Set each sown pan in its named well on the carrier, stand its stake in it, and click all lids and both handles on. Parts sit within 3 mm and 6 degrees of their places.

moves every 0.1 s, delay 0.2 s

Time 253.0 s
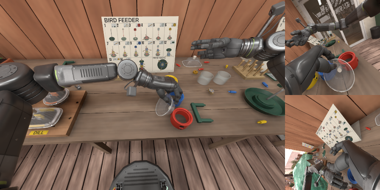C551 R552545344403498475476536590033t515523624i524570625m507570625r490540566l478540559e626567263 L530587310547586480412547496005t515462625i524444626m506441625r490460566l479460559e412552298

Lt501491497i499504498m500502498
Lt501485496i499508498m499503498r500500497l500500498
Lt501482494i498510497m499505497l501500497
Lm499507497r500500497
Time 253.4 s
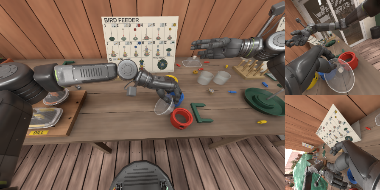C551 R552545344403498475476536590033t515523624i524570625m507570625r490540566l478540559e626567263 L530587310547586480412547496002t515461624i524444625m507444625r490460566l479460559e412552298

Lt502485495r500500497l501499498
Lr500500497l500500498
Lt503485495r500500497l500500498
Lr500500497l500500498
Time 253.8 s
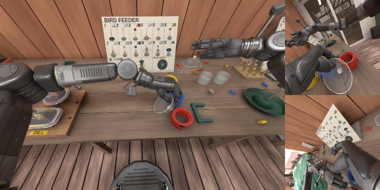C551 R552545344403498475476536590033t515523624i524570625m507570625r490540566l478540559e626567263 L530587310547586480412547496000t514459624i524445626m506443625r490460562l479460556e412552298

hold
R500498498498501500500 L497492499i498510497r500499498l500499498
R502496497495502500500 L494480501
R505493496491503500500 L492464502
